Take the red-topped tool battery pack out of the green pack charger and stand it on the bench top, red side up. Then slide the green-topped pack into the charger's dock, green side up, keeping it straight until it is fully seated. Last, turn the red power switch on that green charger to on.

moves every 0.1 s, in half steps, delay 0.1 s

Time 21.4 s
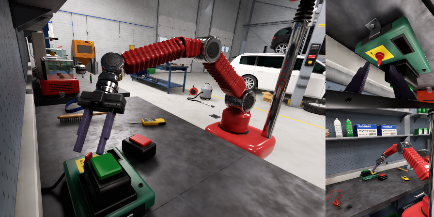C518 R454571346493574434599499488042

R500500500501500501462
hold
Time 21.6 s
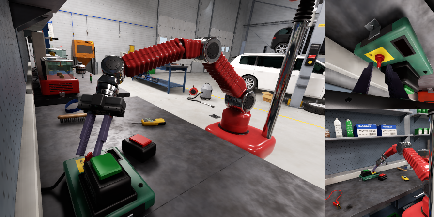C518 R454572345492574433599500488024

R500498500500500500500
hold
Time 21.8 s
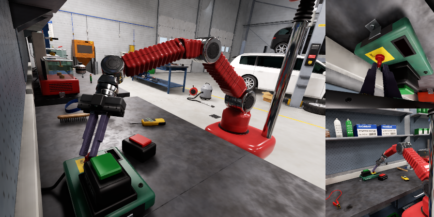C518 R453572345491575434599501488010

hold
R507498499500506500500
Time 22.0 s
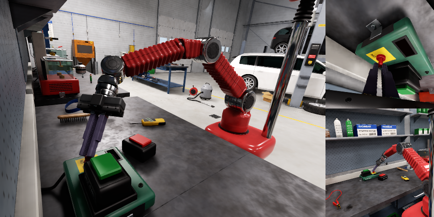C518 R453572345491574434599500487009

R507498499501516499500
R506498500501530499500
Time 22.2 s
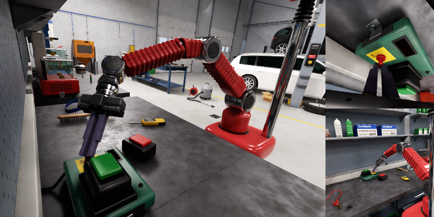C518 R453572345488574434599501483009

R506498500503542497500
R506500500504548496500
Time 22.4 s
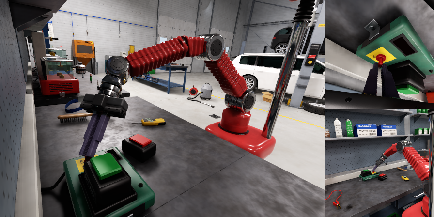C518 R453571345480574436596501471010

R504502502503548495500
R507502502503544495500
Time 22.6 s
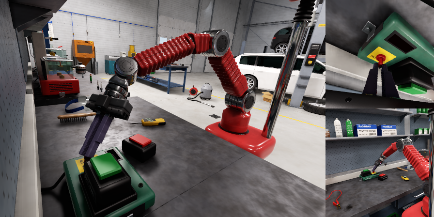C518 R452571346469575442589501454010

R507502502502538496500
R507502502502534496500
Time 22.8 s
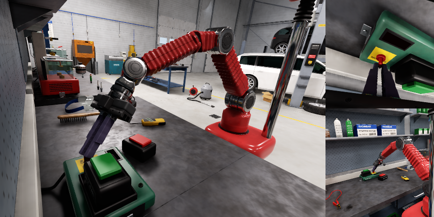C518 R452571346460575447581501441010

R508502503503530495500
R508504503503528495500
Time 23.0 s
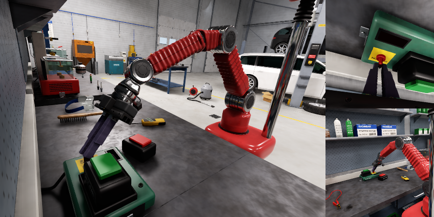C518 R452571346454575452573501432010

R508504503502528496500
R508504503502528496500
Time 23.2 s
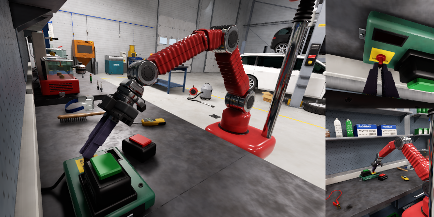C518 R451571346450576457566501425010

R508504503503530495500
R508504503502532493500
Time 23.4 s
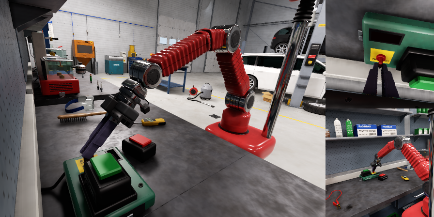C518 R451571346446576463558501418010

R510504505502534493500
R510504505502538493500
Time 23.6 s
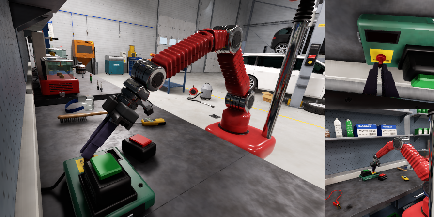C518 R451571346443576469548500412010

R510504505502544493500
R510504505502550493500
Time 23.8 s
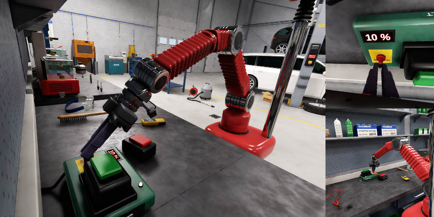C518 R451571346439576478535500406010

R510504505502552493500
R511504504500550494500
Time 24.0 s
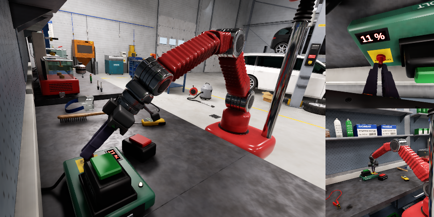C518 R451571347437577489517500401010

R511504504500544494500
R511504501500532494500
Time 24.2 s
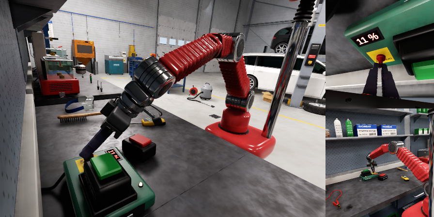C518 R451571347436577500500500400010

R511504501500520494500
hold
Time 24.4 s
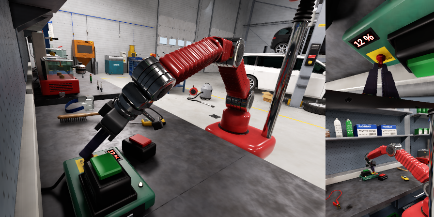C518 R451571347437577507489500401010

hold
hold
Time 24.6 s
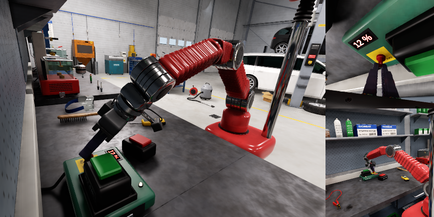C518 R451571348437577508487500401010

R501496501500500500500
hold
hold
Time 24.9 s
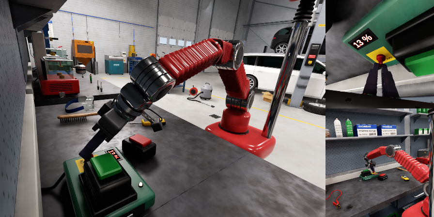C518 R451571348437577508488500401010

hold
hold
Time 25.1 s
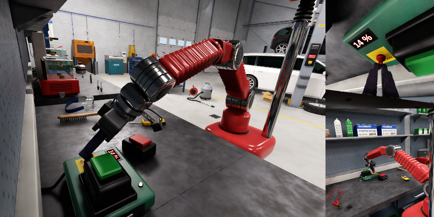C518 R451571348437577508488500401010

hold
hold
hold
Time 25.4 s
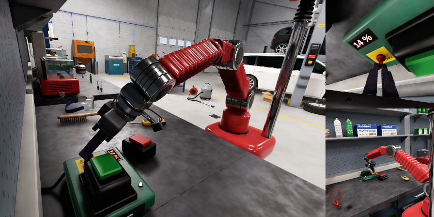C518 R451571348437577508488500401010

R501496501500500500510
hold
hold
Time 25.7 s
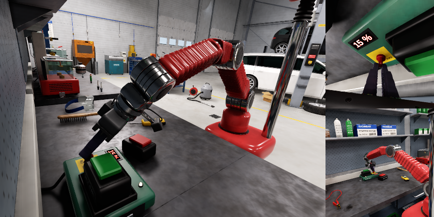C518 R451571348437577508488500401010

hold
R500498500
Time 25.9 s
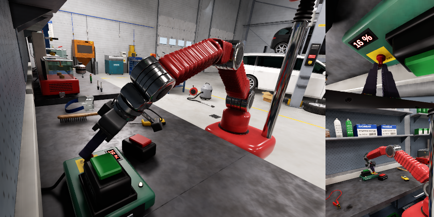C518 R451571348437577508487500401019

hold
R503496500
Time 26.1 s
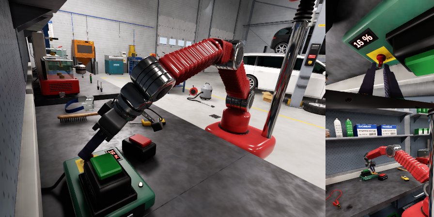C518 R451571348437577508488500401020

R510490499500500497500
R516478497499500496500
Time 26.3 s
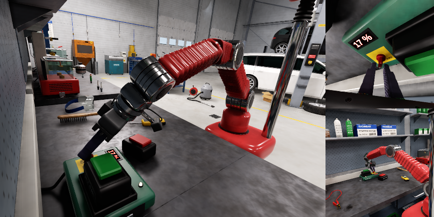C518 R451571348437577508487500401020

R519454497499500496500
R523432501499500499540
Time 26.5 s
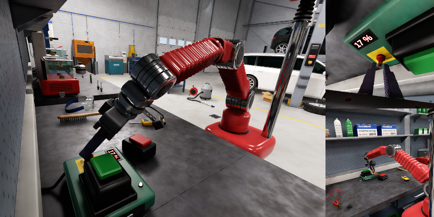C518 R453568347439579508487500401020

R535418515500500500540
R546418528500500500540
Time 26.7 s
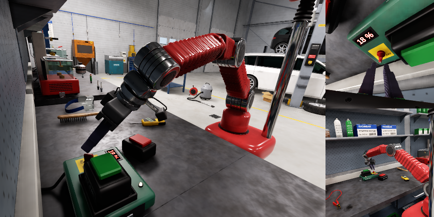C518 R455561348439579508487500401020

R554422540500500500540
R555434544
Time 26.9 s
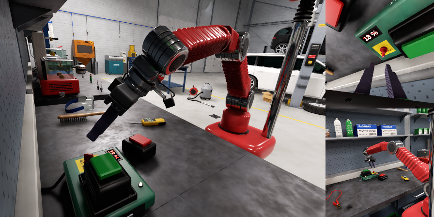C518 R460552351439579507488500401037

R550444538
R539456529501502499500
